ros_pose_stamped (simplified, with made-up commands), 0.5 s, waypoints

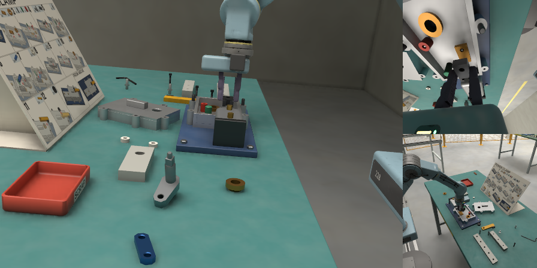R 518 -116 80, 0 14 -99, -100 -1 0, 23. Base. Camera 571 902 317, 1 -95 -31, -100 -4 8
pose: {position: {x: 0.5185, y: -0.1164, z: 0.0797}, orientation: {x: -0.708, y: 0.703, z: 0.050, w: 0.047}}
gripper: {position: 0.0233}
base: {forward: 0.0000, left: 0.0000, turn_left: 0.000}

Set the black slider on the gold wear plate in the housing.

pose: {position: {x: 0.5175, y: -0.1175, z: 0.0712}, orientation: {x: -0.710, y: 0.701, z: 0.051, w: 0.047}}
gripper: {position: 0.0137}
base: {forward: 0.0000, left: 0.0002, turn_left: 0.000}
